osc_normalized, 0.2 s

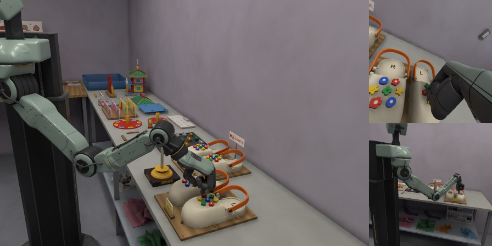R 408 683 109, 3 9 -100, 26 96 10, 0, tips 27 53 96, 23 57 149, 8 52 90, -14 49 80. Base. Camera 1264 453 667, -93 17 -33, 16 99 4

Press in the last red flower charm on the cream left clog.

[0.001, -0.003, -0.101, 0.000, 0.000, 0.000, 1.00, 0.000, 0.000, 0.000, 0.000, 0.000, 0.000, 0.000, 0.000, 0.000, 0.000, 0.000, 0.000, 0.000, 0.000, 0.000]
